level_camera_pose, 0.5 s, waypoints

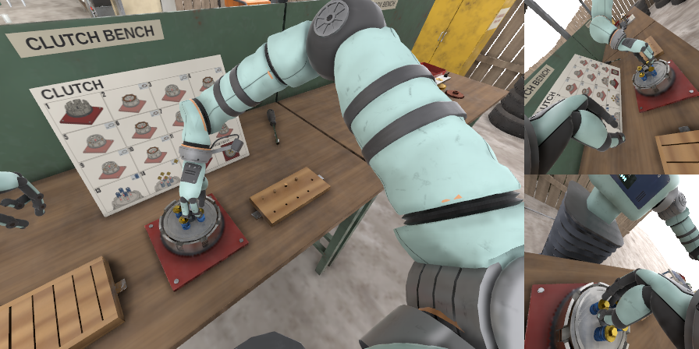R -123 423 300, -1 100 0, -24 -1 -97, 15, tips 12 24 104, 20 50 105, 5 51 105. L -364 328 209, 1 100 0, -39 1 -92, 5, tips 13 -27 105, 13 -52 106, 6 -37 62. Base. Head -29 41. Camera 550, 3 71 70, 100 -5 0
R469606325499600500476499403015t500500500i500500500m500500500 L409582302501600500461501408005t500500500i500500500m500500500 B500500500 E500500

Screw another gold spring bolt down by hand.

R469606325500600500469500405000t501509498i499496499m500496498
